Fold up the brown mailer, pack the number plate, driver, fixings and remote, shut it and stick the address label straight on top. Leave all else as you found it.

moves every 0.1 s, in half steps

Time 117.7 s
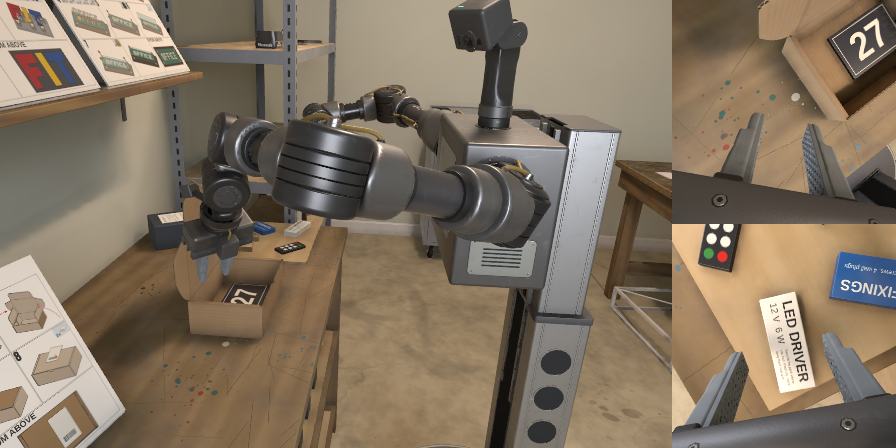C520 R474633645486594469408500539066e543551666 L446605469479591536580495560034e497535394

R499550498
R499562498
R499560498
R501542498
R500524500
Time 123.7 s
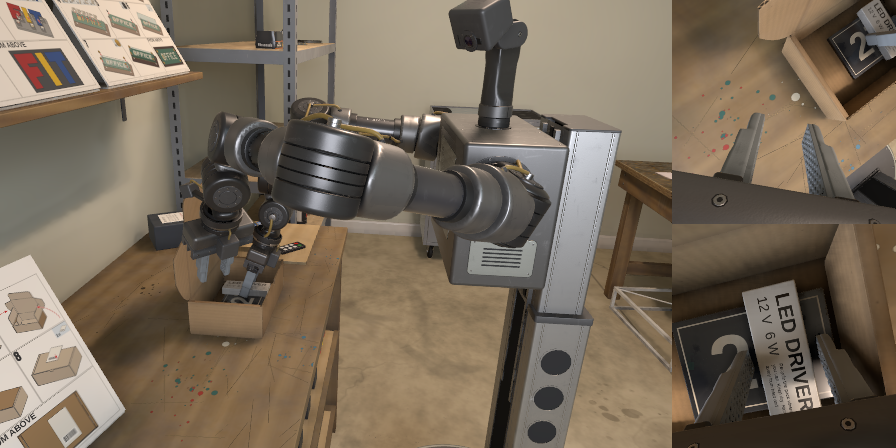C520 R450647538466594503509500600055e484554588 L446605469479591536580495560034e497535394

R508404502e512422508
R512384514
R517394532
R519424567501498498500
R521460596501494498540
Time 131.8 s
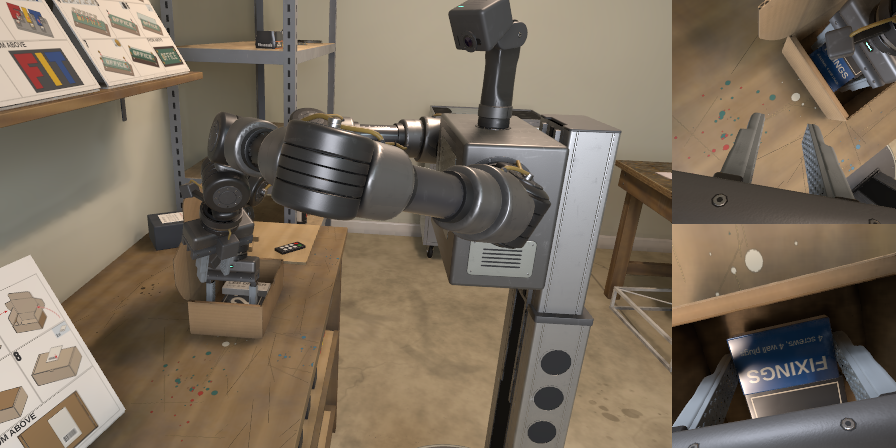C520 R447648505498598482400500509079e485557562 L446605468479591536580495560034e497535394

R499516502
R499510502
R500506500
R500504500500500500514
hold
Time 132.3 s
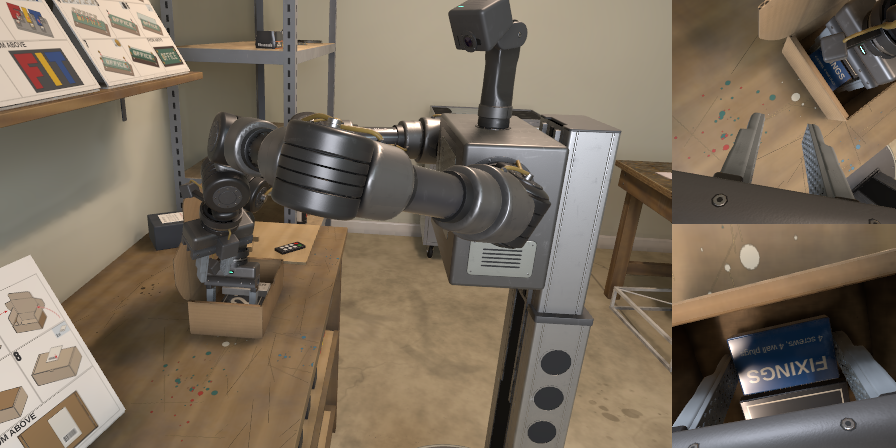C520 R447651505498598482400500509079e485559562 L446605469479591536580495560034e497535394

hold
hold
hold
R502498501
hold
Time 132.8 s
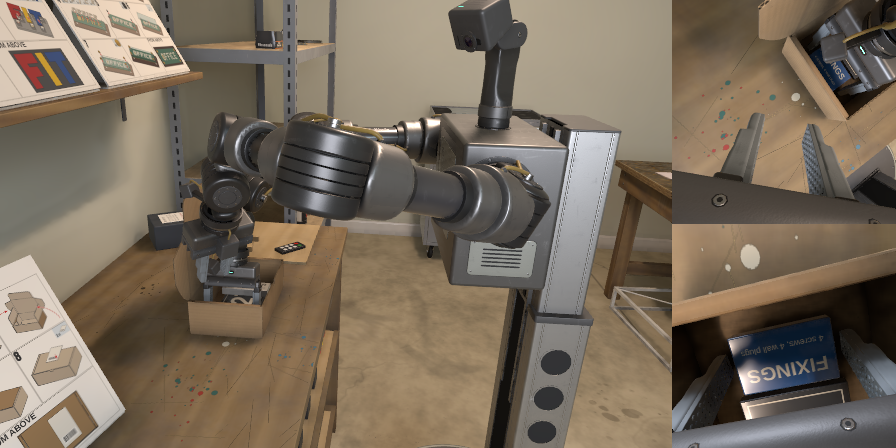C520 R447651505498598482400500509093e485559562 L446605468479591536580495560034e497535394

R500498500
hold
R500492500
R504452499
R506408500
R508386507
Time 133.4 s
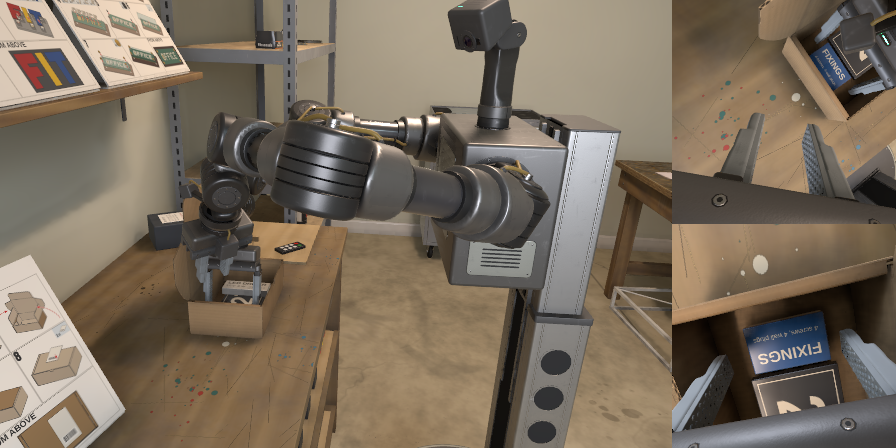C520 R447638505498598482400500509093e485552564 L446605469479591536580495560034e497535394

R513392519
R514414550
R516442584501498498516
R517472608
R517492614501498498500
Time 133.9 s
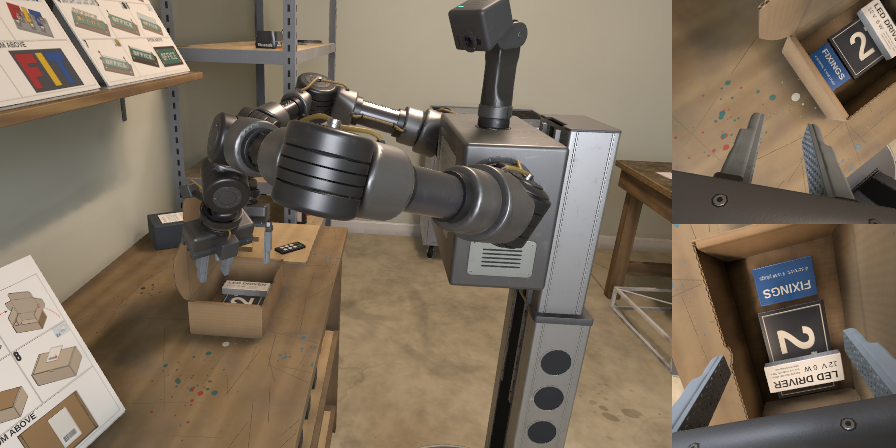C520 R451621520498598483400500508098e487538582 L446605468479591536580495560034e497535394

R518502619504486501500
R519502617506472502500e521478588
R519500617508464500500
R519500617508464500500
R519500615508464502500
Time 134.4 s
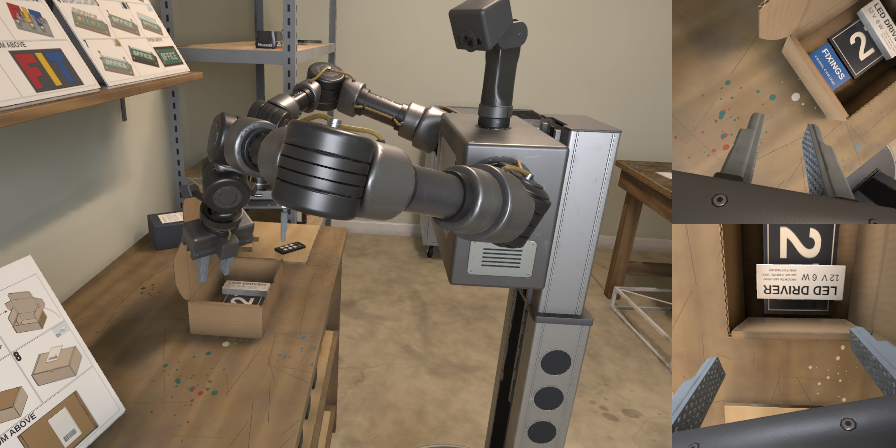C520 R456622554500599488402498481109e493533606 L446605468479591536580495560034e497535394

R521502615508464502500
R527504615508462502500
R532508612508464502500
R535510611510464503500
R538516608510464501500
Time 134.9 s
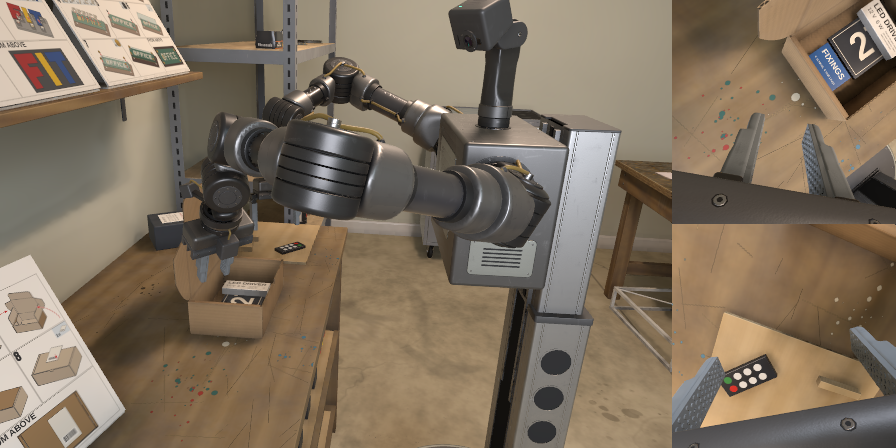C520 R464624584500600495414498449109e503531627 L446605469479591536580495560034e497535394

R535532603508464500500e539504558
R534550594508464502500
R524554570506474502500
R516546543504488501500
R506526521
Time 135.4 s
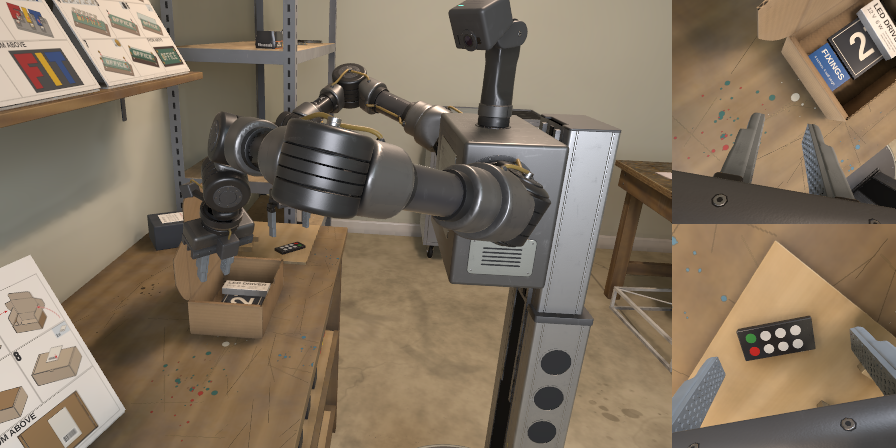C520 R470635603500600499427500432109e511535639 L446605469479591536580495560034e497535394

hold
R500500500500500500500
hold
hold
R504522507500504500500
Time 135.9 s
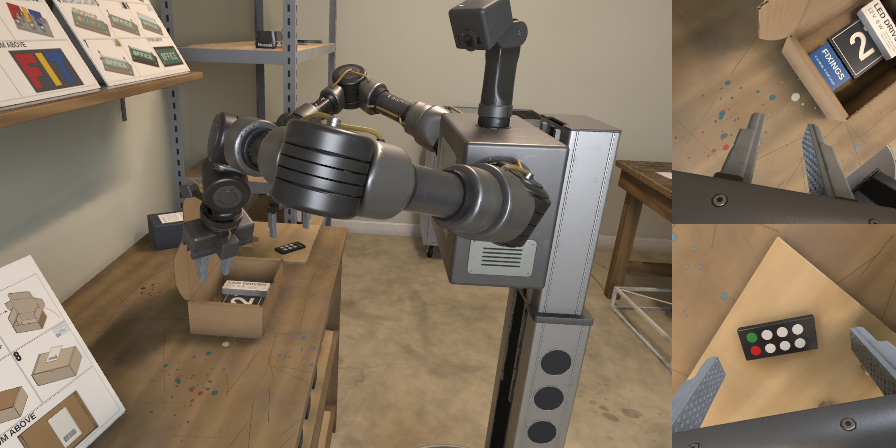C520 R470636604500600500427500431109e511536639 L446605469479591536580495560034e497535394

R504542514500506500500
R504554514500506500500
R501552509
R501538504500502500500
R500522500
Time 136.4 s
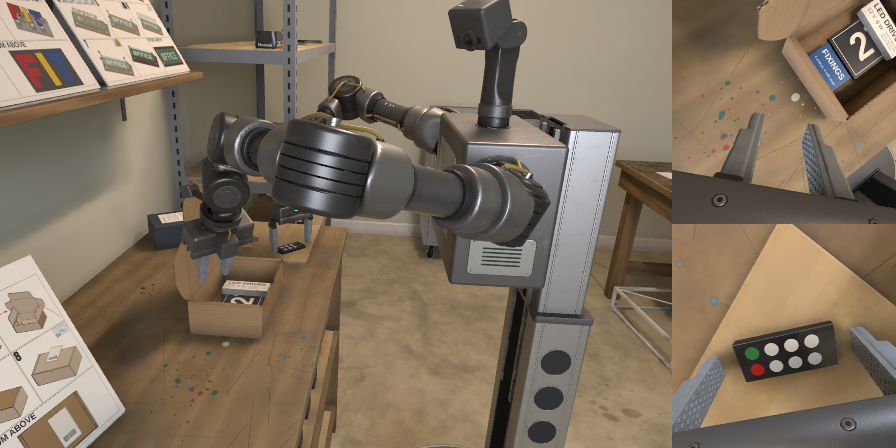C520 R471648606500600500425500434109e509544641 L446605469479591536580495560034e497535394

R500510500
R500504500500500500466
hold
hold
hold
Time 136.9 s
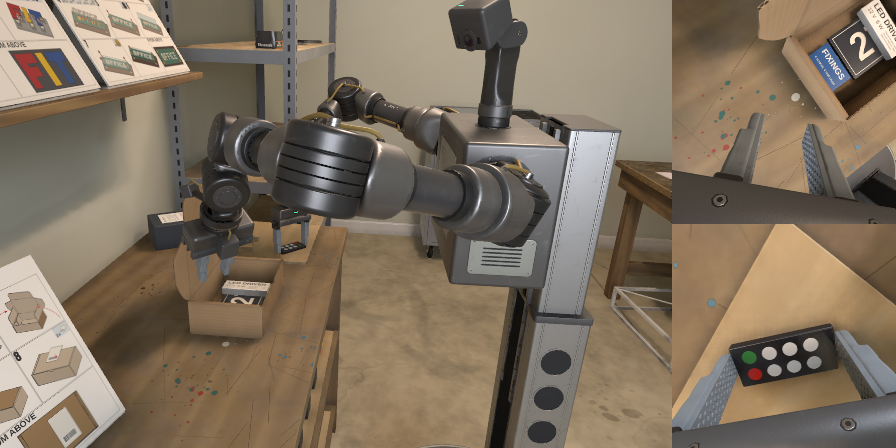C520 R471649606500600500425500434084e509545640 L446605469479591536580495560034e497535394

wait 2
R500498500
R500486500
R501468498
R496438484500506500500
R489414467500514500500e501440477
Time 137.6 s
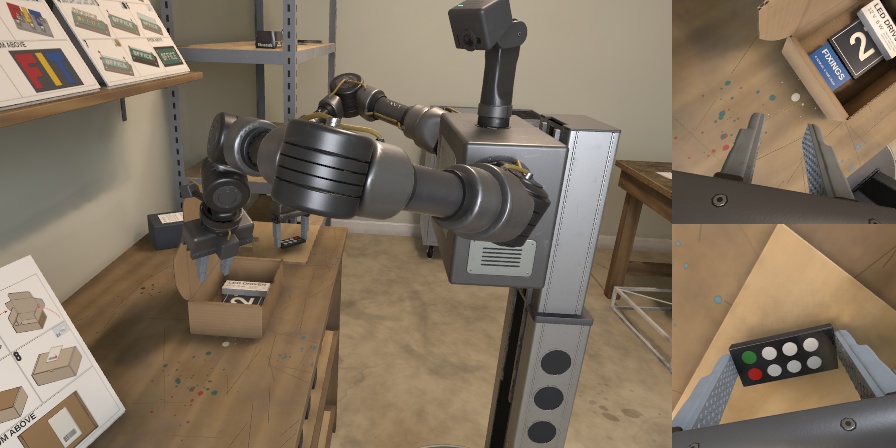C520 R471642605500600499424500436084e510541641 L446605469479591536580495560034e497535394

R480408450500526500500e490440464
R474418434501534498500
R469444417501538498500
R464470407500538500500
R462488398500538500500
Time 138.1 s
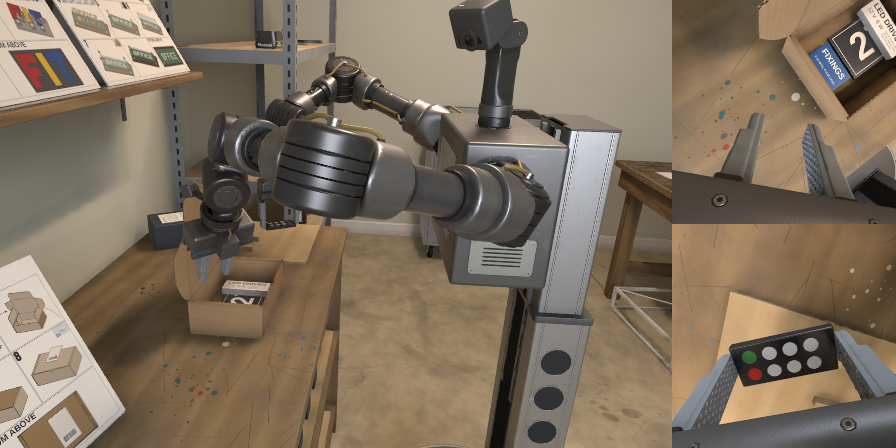C520 R464624587500600500408500461084e503530627 L446605469479591536580495560034e497535394

R463496395500540500500
R468502394499538502500
R472504393499538502500
R476504394500538500500
R477506392500536500500
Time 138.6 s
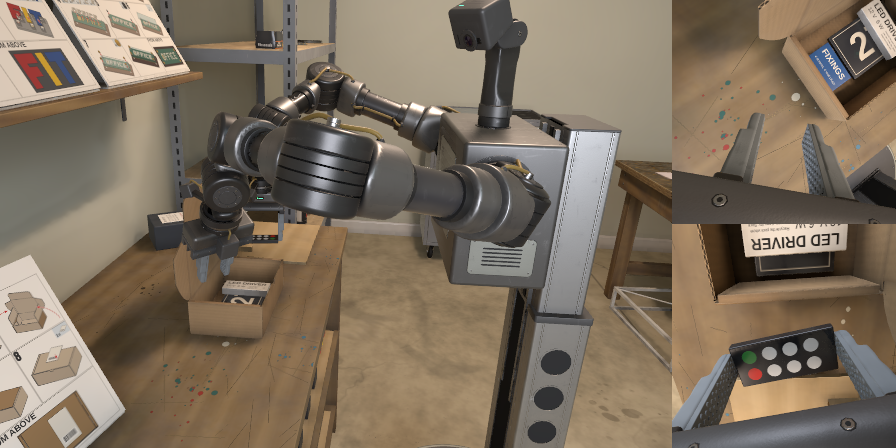C520 R455625558500600500400501496084e492534603 L446605469479591536580495560034e497535394

R477508390499526502500
R478508393499514502500
R480506394
R480506395
R485506414
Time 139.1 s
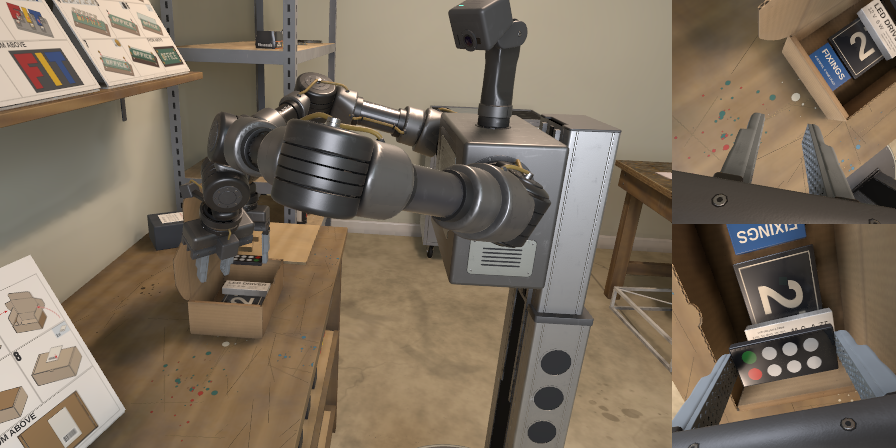C520 R450626533500600500400500509084e487538575 L446605469479591536580495560034e497535394

R490504438
R494502467
hold
hold
hold
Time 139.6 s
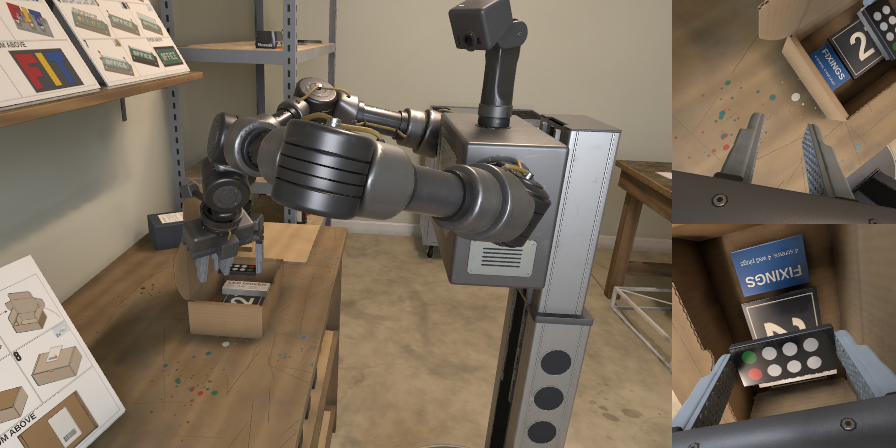C520 R448627521500600500400500509084e487540566 L446605469479591536580495560034e497535394

R500526500
R502554501
R502570501
R499568502
R502554501
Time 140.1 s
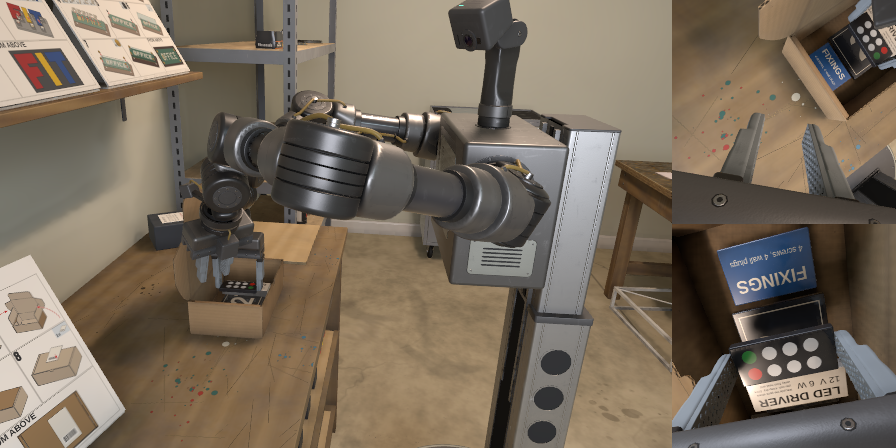C520 R448640521500600500400500509084e485549566 L446605469479591536580495560034e497535394

R502538501
R502528501
R500522500
R499516502
R500510500
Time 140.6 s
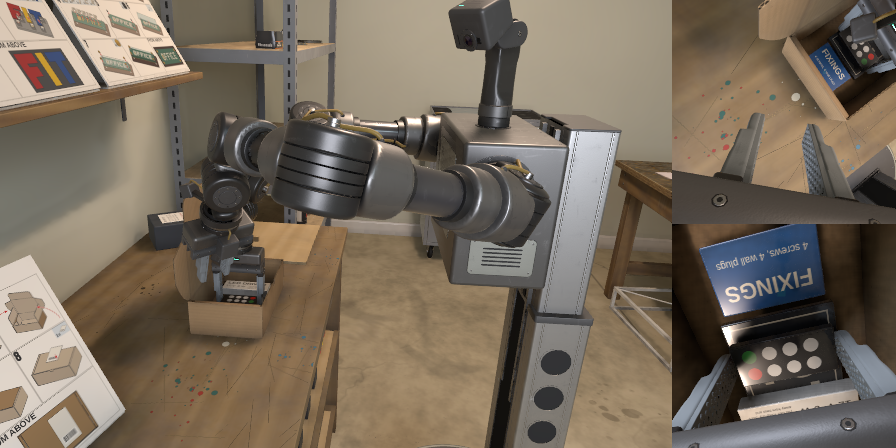C520 R448648522500600500400500509084e485554565 L446605469479591536580495560034e497535394

R500506500
R500504500500502500514
hold
R500504500500500500500
hold
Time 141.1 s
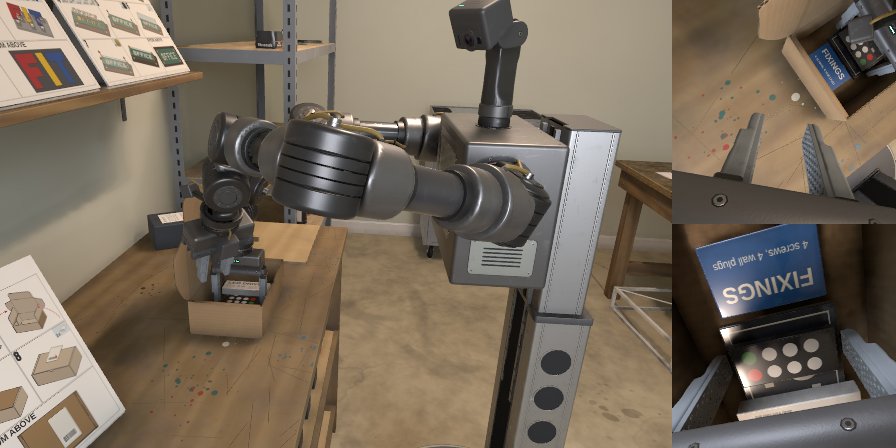C520 R448649522500600500400500509098e485555565 L446605469479591536580495560034e497535394

hold
R502498501
hold
hold
hold
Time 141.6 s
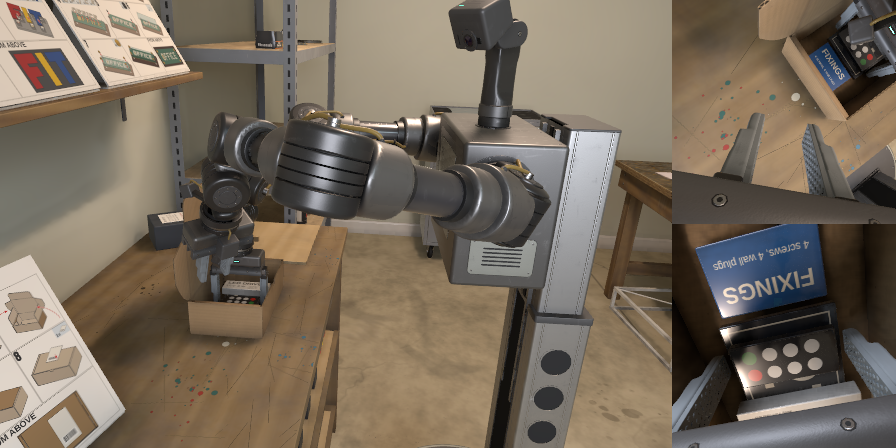C520 R449649522500600500400500509098e485555565 L446605469479591536580495560034e497535394

R500454500 L479502506494526500500
R500408500 L457502512489554501500
R499386502 L447502515489564503500
R507390504498500499460 L447504515491566503500
R536404517492500500460e514426563 L448504513493566502500
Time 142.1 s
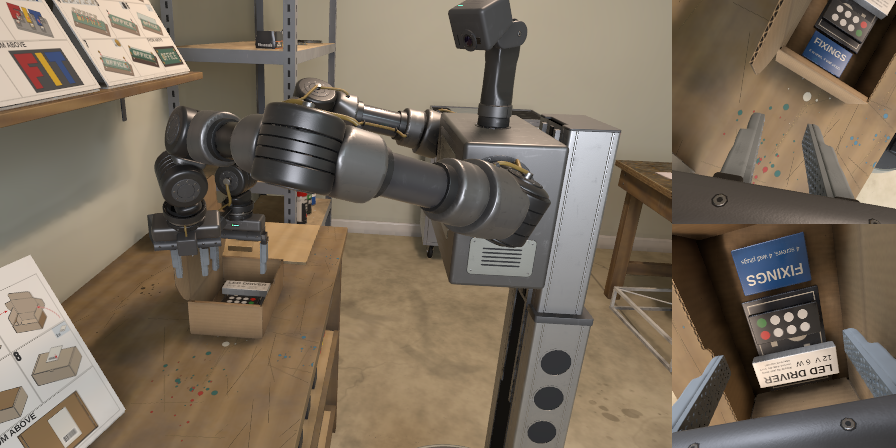C520 R450625522499600499400499509097e487540568 L435606471495593535599499516034e489532407

R561420540485500500460 L448502513496562501500
R557438574484500499460 L449500516498540501500
R535450603481500500460 L454500515497518503500
R517462614481500500473 L472502508
R507468615481500500500
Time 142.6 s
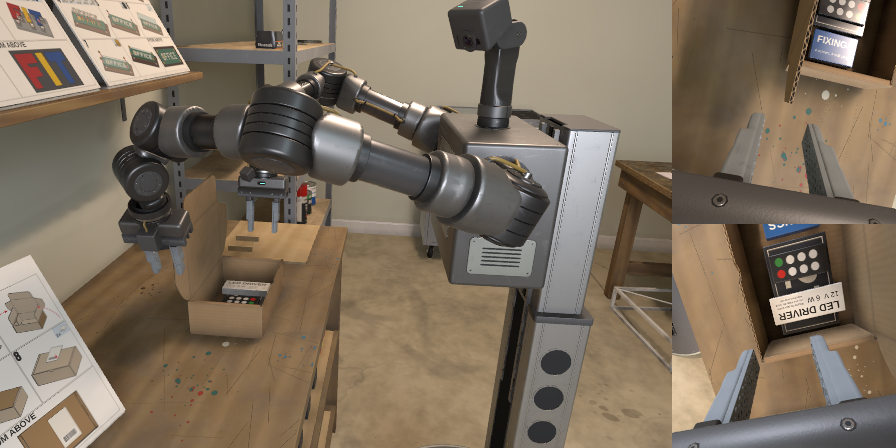C520 R460611545498598483400499509038e493530603 L425606475504594533600500491034e482531427

R504470616482500499500 L499500496
R498472616484500499500
R475476609483498501500
R445482598483500501500
R411494565487500500500
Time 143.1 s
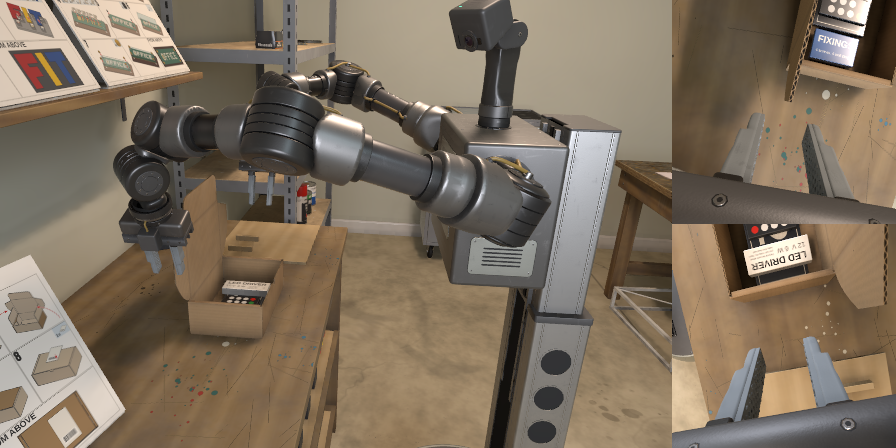C520 R454605571497595468400500509034e505532631 L425606474503594533600500491034e482531427

R391504527
R401508503500500500500
R426508496
R461504496
L503496503
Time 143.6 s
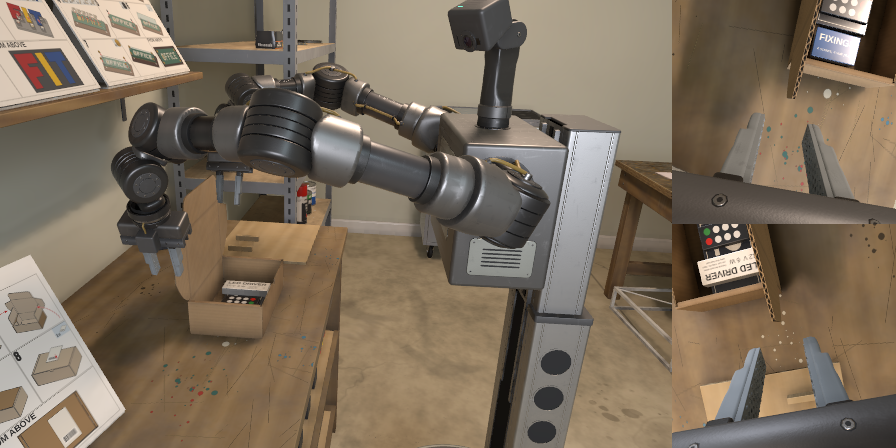C520 R433606574498594466400501509034e496534616 L424606474503594533600500491034e482531427

hold
R500500500
hold
hold
hold
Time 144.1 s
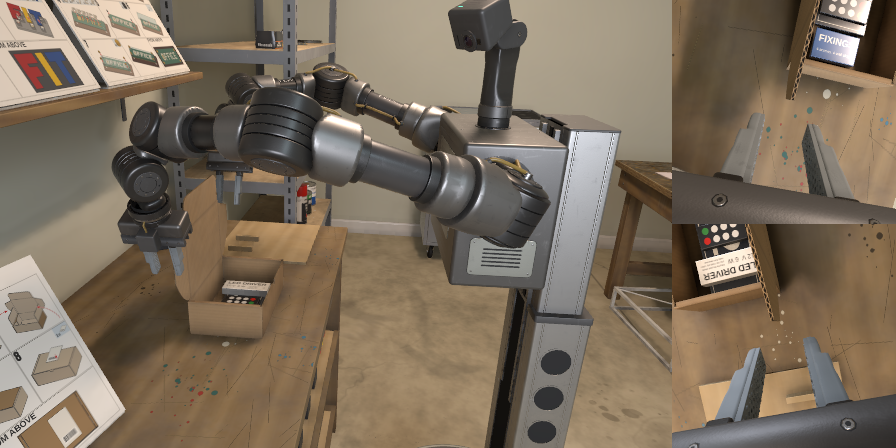C520 R433606574497594466400500509034e496534615 L424606474503594533600500491034e482531427

R500504481 L502504520501500498500
R499508462 L503508537
R498510453499500498500 L503510545501500498500
R497510455 L504510543
R497508463 L502508534
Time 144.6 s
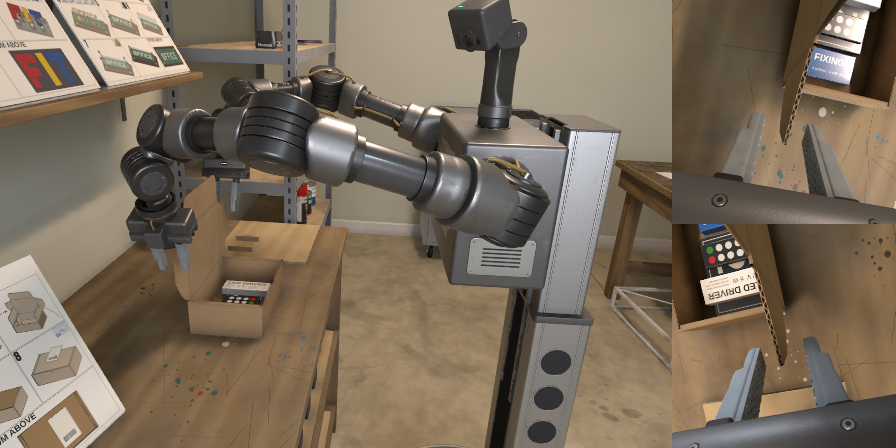C520 R432608565499594466400502509034e494535611 L425608483504594534600498491034e481533432

R497504474500500500466 L503504524500500500466
R500500485 L502500513
R502500494
hold
hold
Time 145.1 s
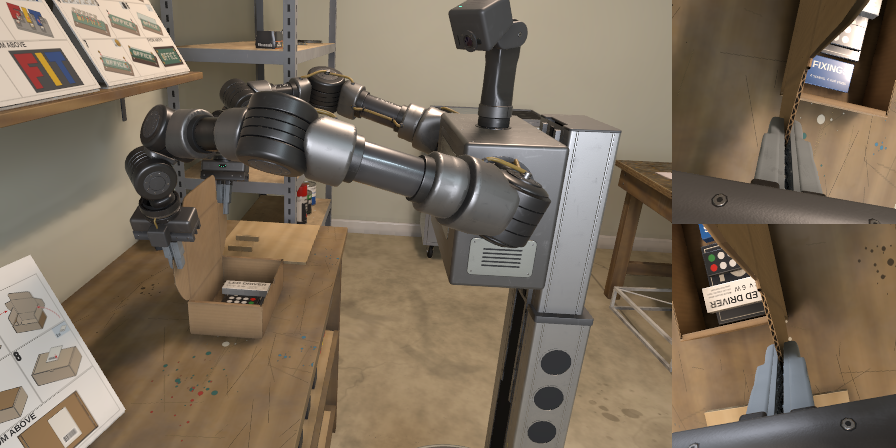C520 R432608562499594466400502509003e493536609 L425608486504594534600499491003e480533434

hold
R500500500500504500500 L502500501500498500500
R509500499500522500500 L508502500500478500500
R518500497502542501500 L516502501500458500500
R523500494501554502500 L522500503499448502500
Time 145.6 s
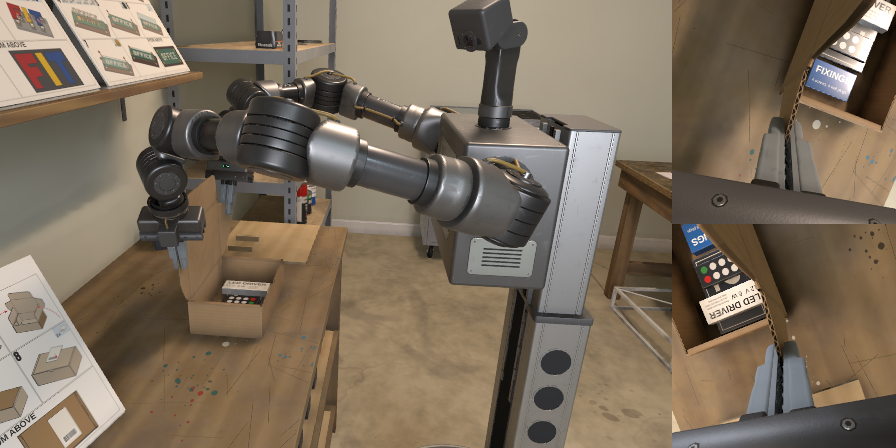C520 R435608562491594468404501529002e494537614 L428608486497594533599499511002e481534429

R521500492499556502500e518506543 L524500505499444502500
R517500491498554501500 L523500507502444501500
R518500489498554499500 L520500508502446501500e508500475
R517500486500554500500 L520500510502446501500
R517500484500554500500 L519500512500446500500
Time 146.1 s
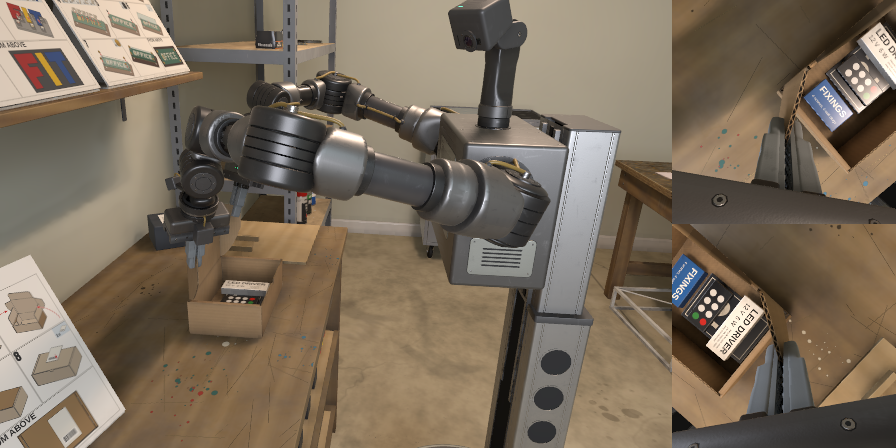C520 R439608559475594476430499572002e498538621 L433609488479594528581501558002e483535419

R516500482500554500500 L519502514500446500500
R514500481500554500500 L517502514500446500500
R512500481499554502500e492474466 L516502515502446501500
R510500480498554501500e491464455 L514502517502446501500
R508500480498554499500e489462446 L511502518502448501500e494484548
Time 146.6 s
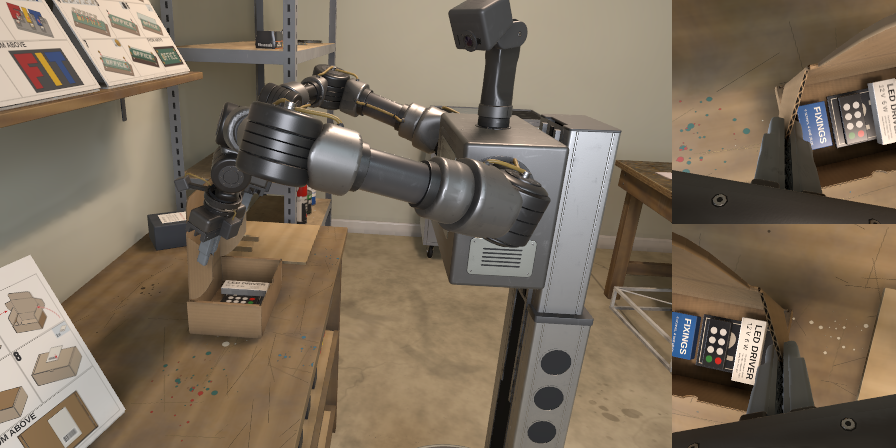C520 R442609555465593489468499595002e496534615 L437609491468593517548501588002e482534424

R506500479498556499500e488466438 L511502520500446500500e496470560
R505500478500554500500e490464432 L508502521502446501500e499468565
R502500480500554500500e494460425 L506502521502446501500e502466570
R500500479498554501500e499458420 L504502522502446501500e508462576
R498502479498554501500e500464418 L502502521502446501500e511462581
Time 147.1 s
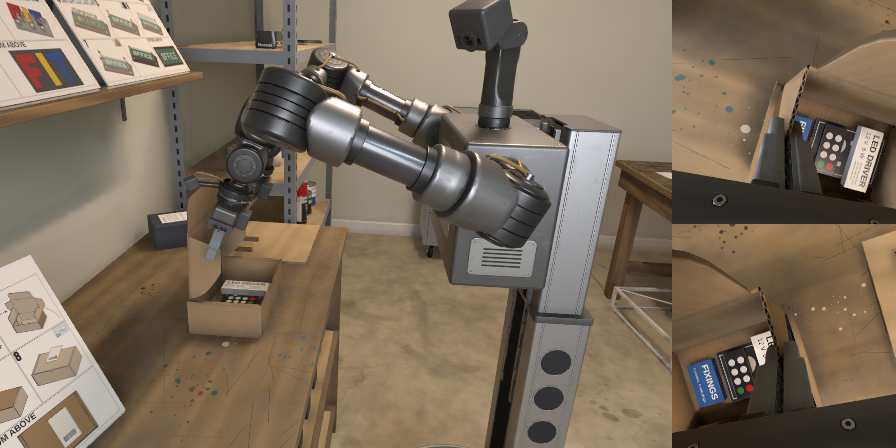C520 R443609549463593508523501597002e494524596 L439609497462593499495499600002e482526442

R496502480498554501500e499476420 L500502521502446501500e511472579
R495500482498550501500e500482425 L498502520502450501500e509482572
R497500491499532502500e501490454 L498502512502468501500e507492544
Re501496482
R500500500
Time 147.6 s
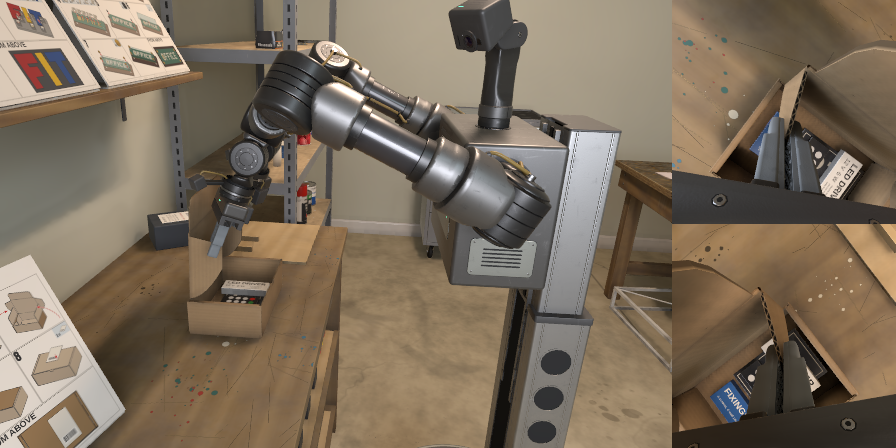C520 R443609546466592518550502587002e494520582 L438609500463592489466498594002e484521456

hold
L500500500500500500512
hold
hold
hold
R499500502500498500500 L501500498500502500537
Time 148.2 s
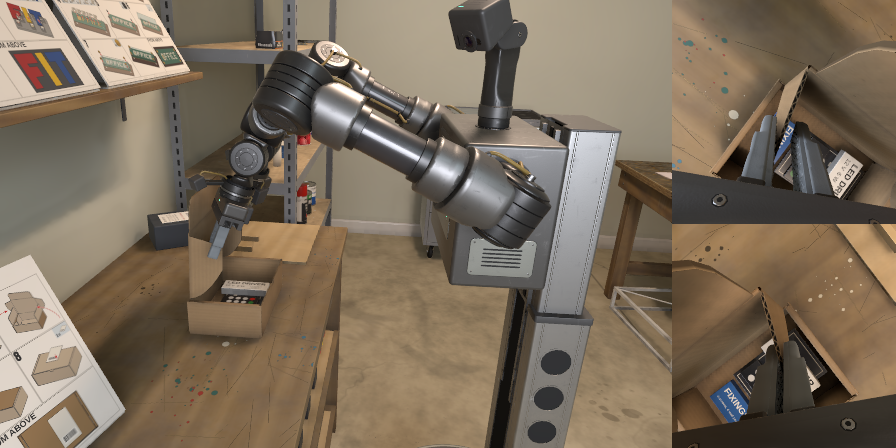C520 R442609546466592518550502587002e494520582 L438609500463592489466498594021e484521456

R500500506500484500500 L500500487500514500500
R503500511501470498500 L500500473498526499500
R504500514502464499500 L502498465498534499500
R504500514502462501500 L502488465498536499500
R504500514500464500500 L502454471500532500500
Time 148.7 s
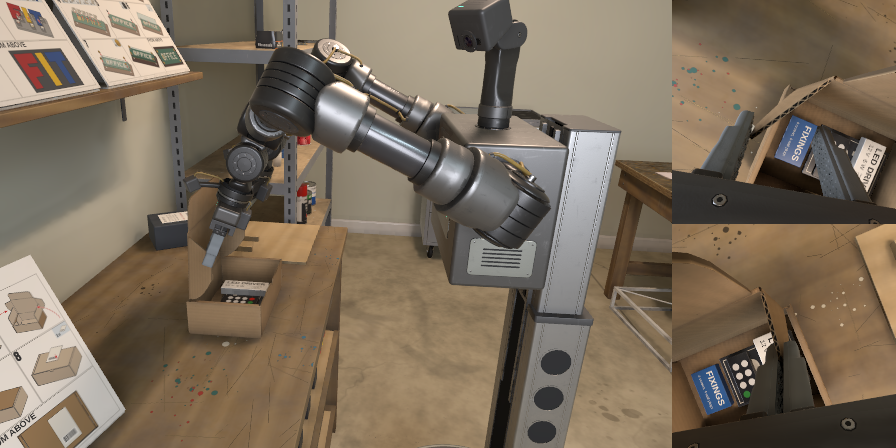C520 R443609549463592508523500597002e495519590 L439607493462592497492499600052e485520444

R504500514501464498500 L504420487500526500460
R502500515501462498500 L506408514505518497460
R502500515501462498500 L505412537508510494460e529454502
R499500516501462498500 L504414549510508495460
R497500516501462498500e512496535 L503418553512508495500
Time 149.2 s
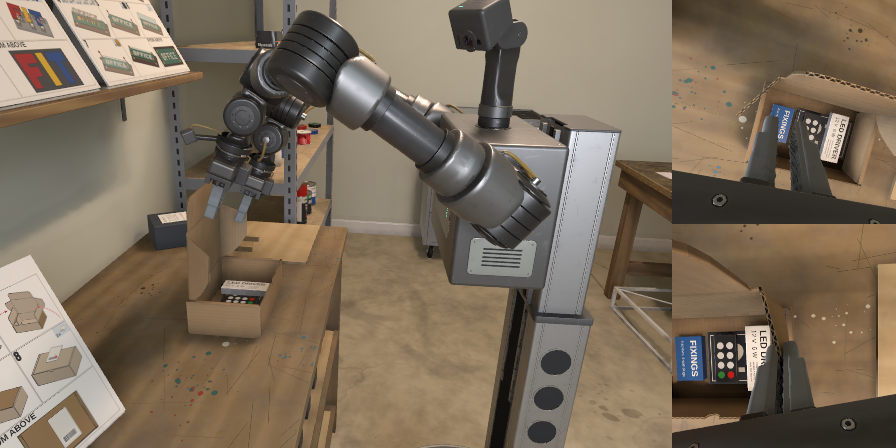C520 R443609553463593496488499599002e498519602 L440584499465593508505493600005e492508440

R498500514501464498500e512498535 L495430563512508495500
R498500514502464501500 L485444575512508493500
R493500515500462500500 L474464586512508493500
R493500515500462500500 L467482593512508495500
R491500514500464500500 L463494593512508495500
